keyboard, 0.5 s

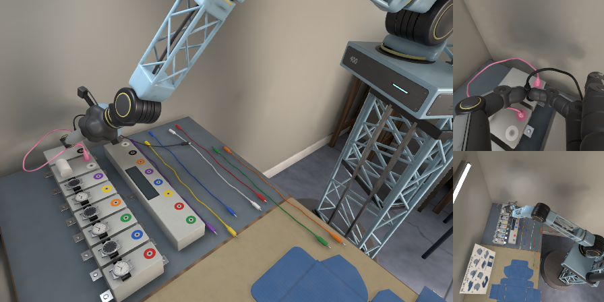R -392 479 645, -76 57 30, 39 4 92, 4, tips 0 -16 159, 30 108 170, 0 11 161, -30 100 174. Base. Camera 612, 6 61 79, 100 -9 0

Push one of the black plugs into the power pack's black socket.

> a14 f22 w12 x3 thumb 0 1 1 index 0 -4 3 middle 0 -1 1 ring 0 -5 3
